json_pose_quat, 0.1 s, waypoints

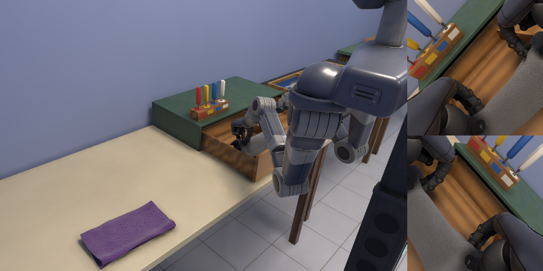R 475 -255 875, 0 0 -100, 96 29 0, 10, tips 15 32 124, 24 57 126, 7 57 125, -10 43 56, -22 42 51. L 478 -93 875, 0 0 -100, -95 30 0, 9, tips 15 -32 124, 24 -56 126, 6 -57 125, -10 -43 56, -22 -42 51. Base. Camera -192 867 1538, 60 -64 -49, -71 -70 4
{"right": {"position": [0.475, -0.255, 0.875], "rotation": [0.002, -0.597, -0.802, -0.001], "gripper": 0.010, "thumb": [0.015, 0.032, 0.124], "index": [0.024, 0.057, 0.126], "middle": [0.007, 0.057, 0.125], "ring": [-0.010, 0.043, 0.056], "little": [-0.022, 0.042, 0.051]}, "left": {"position": [0.478, -0.093, 0.875], "rotation": [0.002, -0.591, 0.806, 0.002], "gripper": 0.009, "thumb": [0.015, -0.032, 0.124], "index": [0.024, -0.056, 0.126], "middle": [0.006, -0.057, 0.125], "ring": [-0.010, -0.043, 0.056], "little": [-0.022, -0.042, 0.051]}, "base": [0.000, 0.000, 0.000]}

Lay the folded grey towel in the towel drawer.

{"right": {"position": [0.522, -0.258, 0.848], "rotation": [0.002, -0.599, -0.801, 0.000], "gripper": 0.001, "thumb": [0.017, 0.047, 0.119], "index": [0.022, 0.047, 0.122], "middle": [0.006, 0.050, 0.122], "ring": [-0.010, 0.042, 0.056], "little": [-0.021, 0.041, 0.052]}, "left": {"position": [0.524, -0.094, 0.848], "rotation": [0.001, -0.592, 0.806, 0.003], "gripper": 0.000, "thumb": [0.016, -0.046, 0.120], "index": [0.022, -0.047, 0.123], "middle": [0.005, -0.051, 0.122], "little": [-0.021, -0.041, 0.052]}, "base": [0.000, -0.001, 0.000]}
